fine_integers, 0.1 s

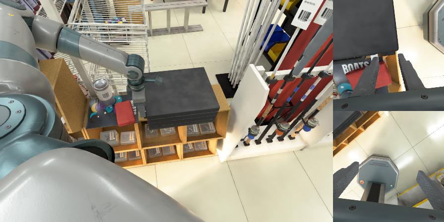R 495 -74 580, 0 0 -100, 0 -100 0, 128. L 429 422 151, 0 0 -100, -71 -71 -1, 42. Camera 114 46 818, 46 35 -82, 60 -80 0
49495,-7366,58026,31392,-14,-40,12800,42869,42167,15103,-28965,12040,-34,4228

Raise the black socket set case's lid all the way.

49465,-7408,58040,31395,-32,-40,12800,42877,42129,15102,-28975,12050,-31,4228
